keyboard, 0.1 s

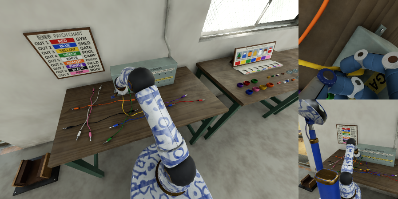R -223 653 654, -18 84 50, -29 -54 79, 18, tips 0 27 99, 9 -7 125, -7 -9 124. Base. Camera 705, 0 75 66, 100 0 0

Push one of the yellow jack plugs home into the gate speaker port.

> w1 x14 index 1 -1 0 middle -2 -1 0
